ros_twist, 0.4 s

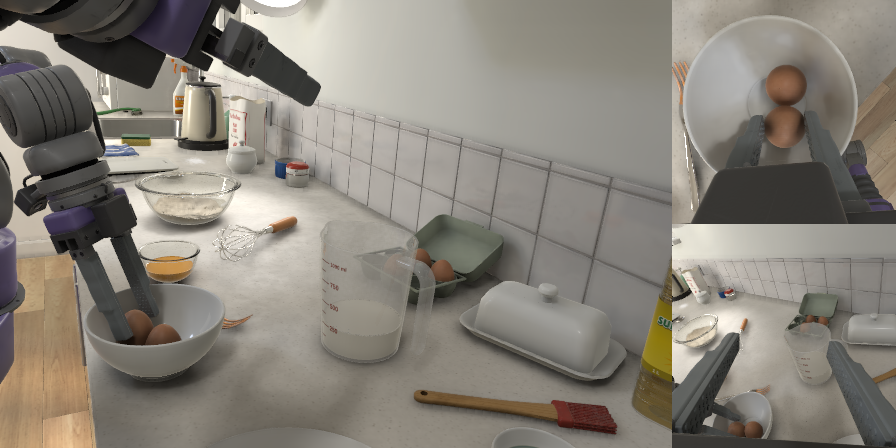R 462 -89 348, 17 95 -27, 91 -25 -33, 80. L 295 36 64, 33 4 -94, -16 -98 -9, 36. Camera 579 -457 359, -13 94 -31, 99 15 6

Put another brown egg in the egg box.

right_twist: {linear: {x: 0.000, y: 0.000, z: 0.000}, angular: {x: 0.00, y: 0.00, z: 0.00}}
right_gripper: {position: 0.080}
left_twist: {linear: {x: 0.009, y: 0.025, z: 0.150}, angular: {x: 0.00, y: 0.00, z: 0.00}}
left_gripper: {position: 0.034}
